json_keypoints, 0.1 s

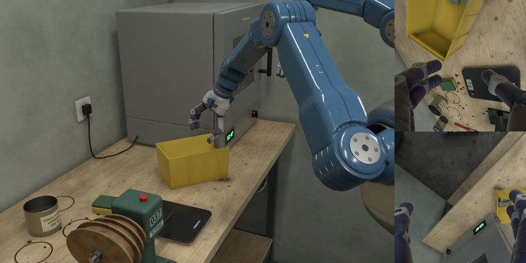R 633 -31 415, -1 0 -100, 2 100 0, 126, tips 0 -75 146, 12 74 147, -12 74 147. L 688 289 233, 29 33 -90, -82 -40 -41, 55, tips 0 39 146, 12 -33 147, -12 -33 147. Camera -410 681 701, 88 -30 -37, -33 -94 -2
{"right": {"points": [633.9, -30.5, 535.5, 631.2, -104.0, 415.7, 634.3, 42.1, 415.2], "thumb": [0.0, -74.9, 145.6], "index": [11.5, 73.6, 146.7], "middle": [-11.5, 73.7, 146.7]}, "left": {"points": [653.1, 249.5, 341.1, 657.4, 273.7, 217.9, 718.8, 303.6, 248.6], "thumb": [0.0, 38.9, 145.8], "index": [11.5, -33.1, 146.8], "middle": [-11.5, -33.1, 146.8]}}

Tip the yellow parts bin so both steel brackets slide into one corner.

{"right": {"points": [633.0, -30.8, 535.4, 630.1, -104.2, 415.7, 633.2, 41.8, 415.1]}, "left": {"points": [679.7, 225.2, 306.7, 693.7, 265.7, 189.9, 751.4, 276.8, 219.1], "thumb": [0.0, 33.9, 145.8], "index": [11.5, -32.1, 146.8], "middle": [-11.5, -32.1, 146.8]}}
